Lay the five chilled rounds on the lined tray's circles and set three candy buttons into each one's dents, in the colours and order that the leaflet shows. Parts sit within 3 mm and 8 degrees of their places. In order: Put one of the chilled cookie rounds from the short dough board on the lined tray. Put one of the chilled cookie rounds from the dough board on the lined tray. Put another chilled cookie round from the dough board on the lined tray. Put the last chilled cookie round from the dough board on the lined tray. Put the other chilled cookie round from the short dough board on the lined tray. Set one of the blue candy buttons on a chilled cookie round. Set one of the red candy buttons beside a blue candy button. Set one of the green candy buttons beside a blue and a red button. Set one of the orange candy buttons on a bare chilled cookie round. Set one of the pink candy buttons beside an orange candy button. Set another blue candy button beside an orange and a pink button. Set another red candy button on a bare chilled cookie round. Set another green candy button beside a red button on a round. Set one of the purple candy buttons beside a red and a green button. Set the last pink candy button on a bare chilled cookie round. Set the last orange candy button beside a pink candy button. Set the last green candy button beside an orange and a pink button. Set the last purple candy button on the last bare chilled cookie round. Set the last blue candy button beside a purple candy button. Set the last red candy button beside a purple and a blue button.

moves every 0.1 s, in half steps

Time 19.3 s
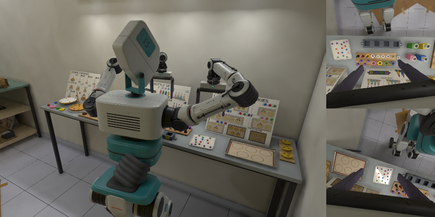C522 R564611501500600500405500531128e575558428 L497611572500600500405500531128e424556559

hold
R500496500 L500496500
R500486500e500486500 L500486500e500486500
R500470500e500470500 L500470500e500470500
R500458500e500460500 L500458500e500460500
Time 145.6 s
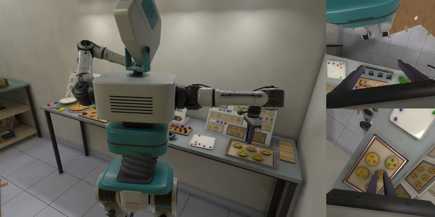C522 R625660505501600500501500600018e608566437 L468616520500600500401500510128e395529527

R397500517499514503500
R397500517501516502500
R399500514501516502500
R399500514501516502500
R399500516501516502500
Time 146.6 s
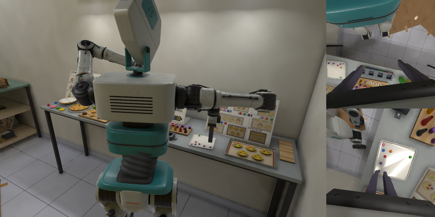C522 R573662513501600500528500596018e609575451 L468616520500600500401500510128e395529527

R450524508501512502500
R472520504501506502500
R487512500
hold
R500500500500500500500
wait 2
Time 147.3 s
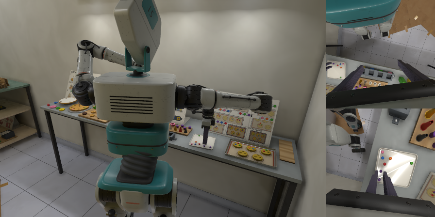C522 R565666514500600500534500594018e608579456 L468616520500600500401500510128e395529527

R500512500
R500522500
R500524500
R500518500
R500512500
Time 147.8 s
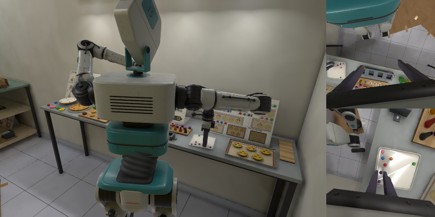C522 R565671514500600500534500594018e608580457 L468616520500600500401500510128e395529527

R500508500
hold
hold
R500500500500500500491
hold
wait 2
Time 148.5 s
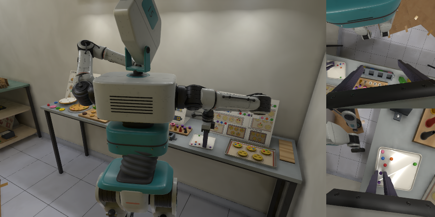C522 R565672514500600500534500594012e608580458 L468616520500600500401500510128e395529527

hold
hold
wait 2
R500490500
R502480499
R516466496500506500500
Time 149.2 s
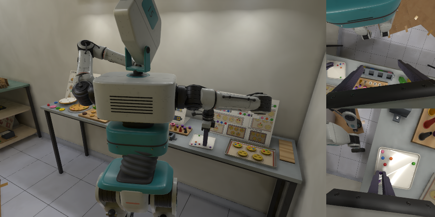C522 R566669514500600500534500594011e608580457 L468616520500600500401500510128e395529527

R534458494500510500500
R555460488500514500500
R575470483500516500500
R590480479498518501500
R599488478498518501500
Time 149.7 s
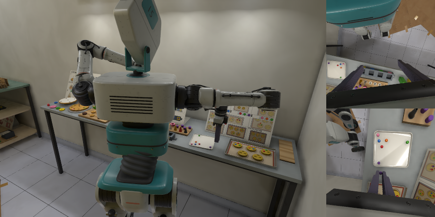C522 R585660510499600500548500588011e609570444 L468616520500600500401500510128e395529527

R600494477500518500500e496476455
R602498477499518498500
R603500479500518500500
R602502477500518500500
R602502477499518498500
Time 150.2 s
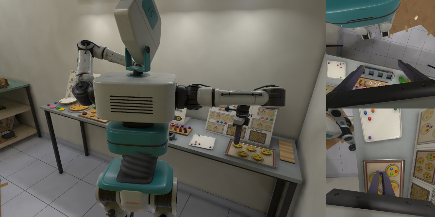C522 R613660504499600500562500579011e607565435 L468616520500600500401500510128e395529527

R602500477499518498500
R602500477499518498500
R602500477499518498500
R602504477499516498500
R600506477499516498500
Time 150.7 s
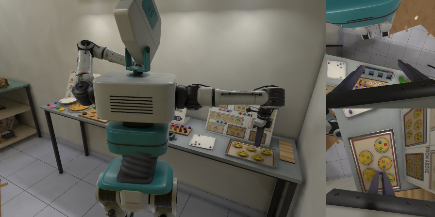C522 R641660497499600500574501567011e608565436 L468616520500600500401500510128e395529527

R589508480501518497500
R573508483501518497500
R549508488499512498500
R528508494499506498500
R514506497
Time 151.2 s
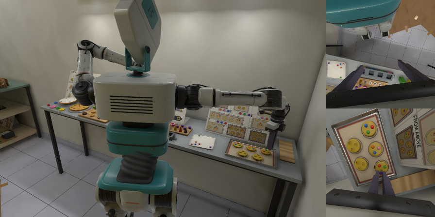C522 R655662494499600500581500559011e609569442 L468616520500600500401500510128e395529527

hold
hold
hold
R500500500500502500500
hold
